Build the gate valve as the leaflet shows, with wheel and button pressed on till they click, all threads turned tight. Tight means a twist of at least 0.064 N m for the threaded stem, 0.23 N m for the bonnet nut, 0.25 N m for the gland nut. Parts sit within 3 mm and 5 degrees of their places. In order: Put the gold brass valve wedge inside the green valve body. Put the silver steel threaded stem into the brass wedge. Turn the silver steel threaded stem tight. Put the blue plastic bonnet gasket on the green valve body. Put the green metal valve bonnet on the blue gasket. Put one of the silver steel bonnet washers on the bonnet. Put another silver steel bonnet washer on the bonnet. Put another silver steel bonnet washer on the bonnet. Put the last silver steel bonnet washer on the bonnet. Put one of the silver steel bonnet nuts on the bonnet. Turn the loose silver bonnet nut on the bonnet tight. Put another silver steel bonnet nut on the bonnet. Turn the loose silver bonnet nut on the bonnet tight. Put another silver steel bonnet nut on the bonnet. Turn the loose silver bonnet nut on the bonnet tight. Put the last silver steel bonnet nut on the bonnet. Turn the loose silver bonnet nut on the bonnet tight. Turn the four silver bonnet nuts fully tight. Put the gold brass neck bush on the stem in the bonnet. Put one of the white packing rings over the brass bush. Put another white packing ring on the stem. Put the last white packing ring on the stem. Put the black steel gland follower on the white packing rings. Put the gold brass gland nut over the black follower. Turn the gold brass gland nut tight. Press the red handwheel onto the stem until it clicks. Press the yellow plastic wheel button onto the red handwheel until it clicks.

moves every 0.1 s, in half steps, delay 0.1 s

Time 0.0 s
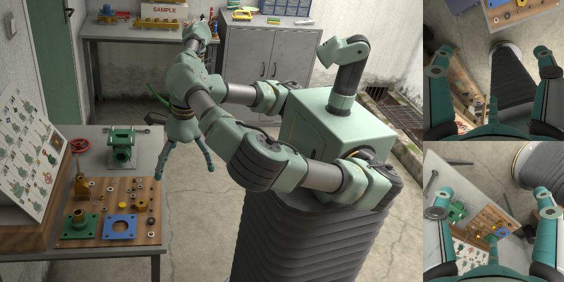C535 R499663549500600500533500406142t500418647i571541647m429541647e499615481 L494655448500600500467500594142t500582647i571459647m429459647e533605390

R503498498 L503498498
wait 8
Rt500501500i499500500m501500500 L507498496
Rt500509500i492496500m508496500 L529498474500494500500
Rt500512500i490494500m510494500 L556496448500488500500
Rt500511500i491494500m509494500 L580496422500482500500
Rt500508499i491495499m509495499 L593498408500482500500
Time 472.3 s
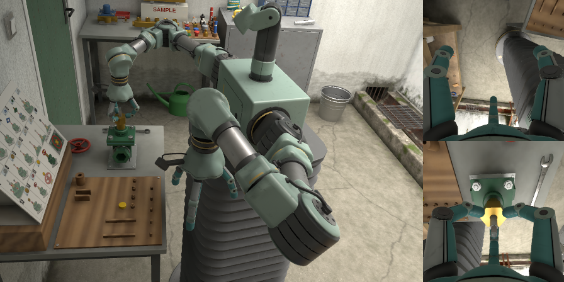C535 R430693558497600501546500589034t500475632i521514633m479514632e469628618 L508648406500600500427500568142t500582647i571459647m429459647e549611355

R501500502498546501500i478493485m519491489
R503500501498548501500
R503500501498548501500
R503500501497548502500
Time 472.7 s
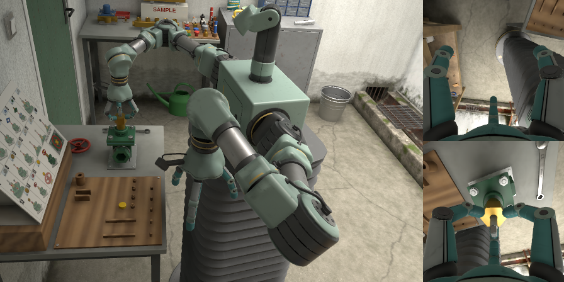C535 R430693558497600501572501569034t500475632i521514633m479514632e468628618 L508648406500600500427500568142t500582647i571459647m429459647e549611355

R503500501498546504500
R503500501499546503500
R503500501498546501500
R501500502498546501500
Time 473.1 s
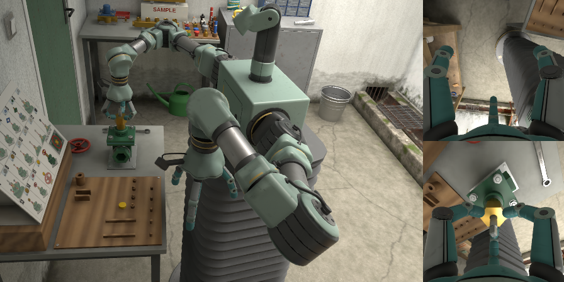C535 R430693558497600501587502549034t500475632i521514633m479514632e469629618 L508648407500600500427500568142t500582647i571459647m429459647e549611355

R503500501498546501500
R503500501498548501500
R503500501498548501500
R503500501498548501500
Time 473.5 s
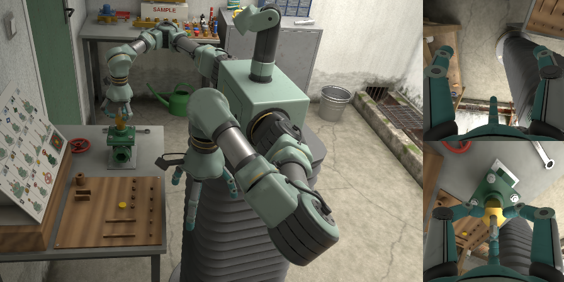C535 R430693558497600501598502522034t500475632i521514633m479514633e468630618 L507648407500600500427500568142t500582647i571459647m429459647e549611355

R503500501499546503500
R503500501499544503500i479493487
R503500501499530503500
Ri479493486
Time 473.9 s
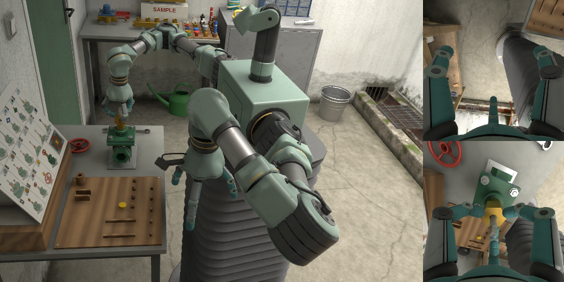C535 R430693558497600501600503492034t500475632i521514633m479514633e469631618 L508648407500600500427500568142t500582647i571459647m429459647e549611355

hold
hold
R503500501500516500500
R503500501498532501500
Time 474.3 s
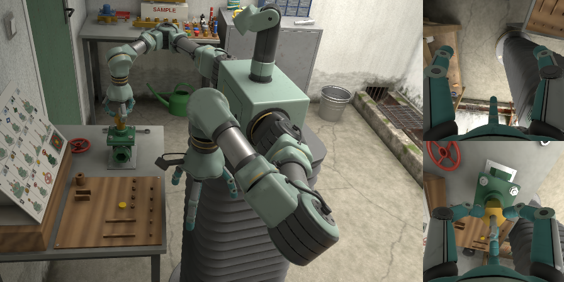C535 R430693558497600501599503488034t500475632i521514633m479514633e469631618 L507648407500600500427500568142t500582647i571459647m429459647e549611355

R503500501498544501500
R503500501498546501500
R503500501498546501500
R503500501498548501500
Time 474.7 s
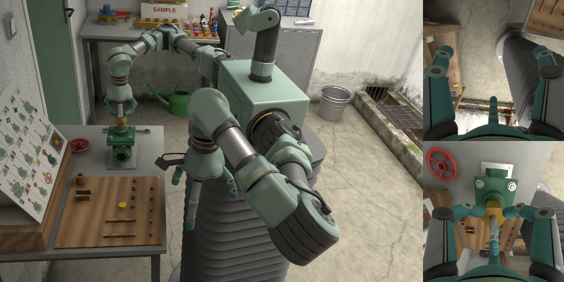C535 R430693558497600501594503465034t500475632i521514632m479514633e469631618 L508648407500600500427500568142t500582647i571459647m429459647e549611355

R503500501498548501500
R503500501498548501500
R503500501498546501500
R503500501498546501500e495498498
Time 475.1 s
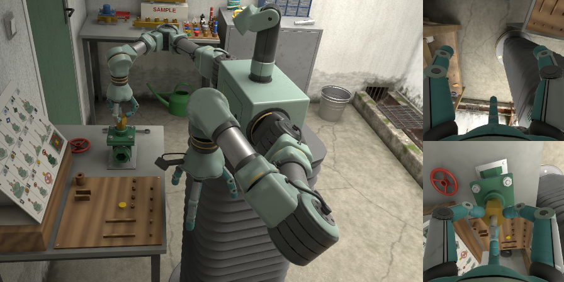C535 R430693558497600501579503439034t500475632i521514632m479514633e469632618 L507648407500600500427500568142t500582647i571459647m429459647e549611355

R503500501498546501500
R503500501498546501500
R503500501498546501500
R502500499498548501500
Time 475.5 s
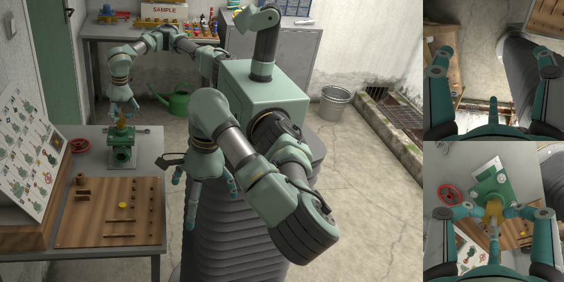C535 R430693558497600501559502419034t500475632i521514632m479514633e469632618 L507648407500600500427500568142t500582647i571459647m429459647e549611355

R502500499498548501500
R502500499498546501500t500510494i480492487
R502500499498546501500
R502500499498546501500
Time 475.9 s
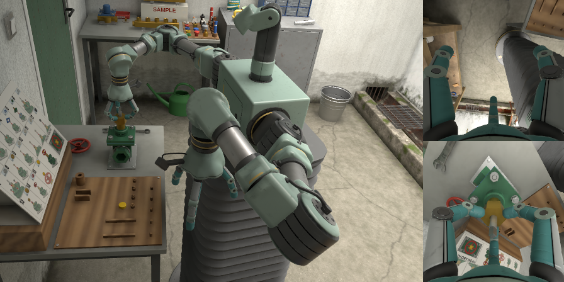C535 R430693558497600501530501405034t500475632i521514632m479514633e469633618 L508648407500600500427500568142t500582647i571459647m429459647e549611355

R503500501498548501500
R503500501498546501500
R502500499498546501500
R502500499498546501500
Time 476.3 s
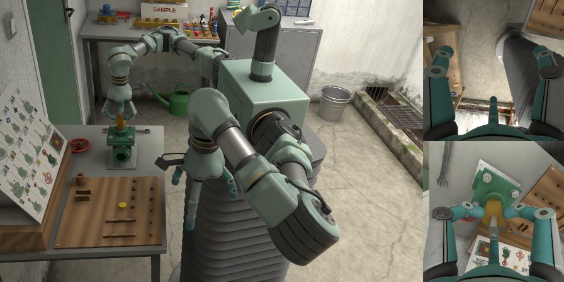C535 R430693558497600501505501400034t500475632i521514632m479514634e469634618 L507648407500600500427500568142t500582647i571459647m429459647e549611355

R502500499498548501500
R502500499498548501500
R502500499498546501500
R502500499498544501500
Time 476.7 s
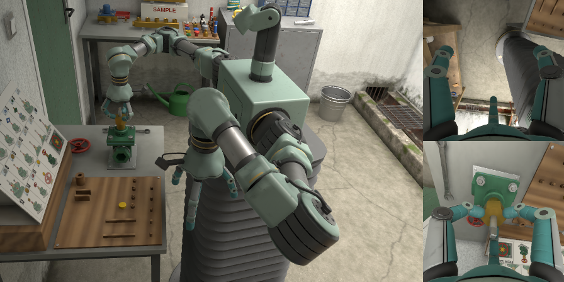C535 R430693558497600501476500403034t500475632i521514632m479514634e469635618 L508648407500600500427500568142t500582647i571459647m429459647e549611355

R503500501498530501500m520491487
hold
hold
hold
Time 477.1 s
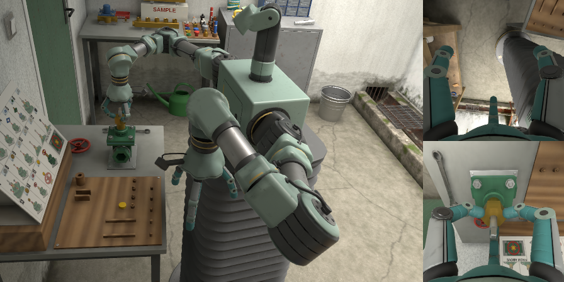C535 R430694558497600500460499409034t500475631i521514632m479514634e469635618 L507648407500600500427500568142t500582647i571459647m429459647e549611355

R503496501500500500500i481491488m520491486
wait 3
R503498501t500509496i483492490m517492489
Rt500504498i492496496m508496496
Rt500499500i501500500m499500500
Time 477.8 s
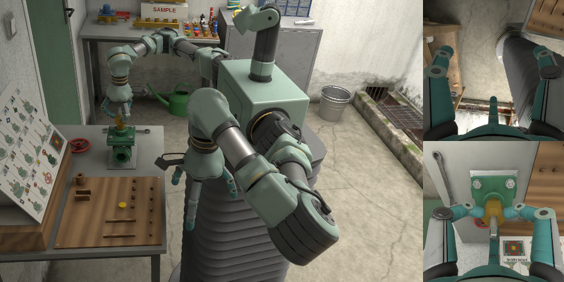C535 R430693558497600500460499409034t500475632i521514633m479514634e469635618 L507648407500600500427500568142t500582647i571459647m429459647e549611355

Rt500498500i502501500m498501500
Rt500496500i503502500m497502500
Rt500495500i504502500m497502500
Rt500495501i505502500m494503500
Rm495502500
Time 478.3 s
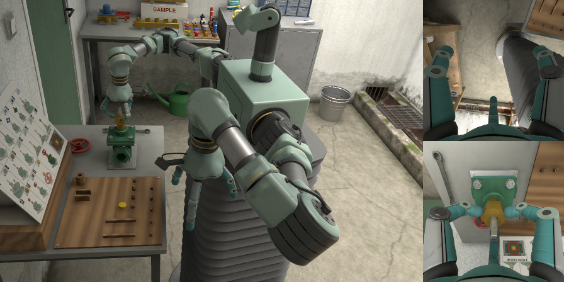C535 R430694559497600500460499409044t500470632i525516633m475516634e469636618 L507648407500600500427500568142t500582647i571459647m429459647e549611355

Rm497501499
R502498499501486502500t500499501i502500501m499499500
R502500499503470501500m500499500
R502500499503458501500
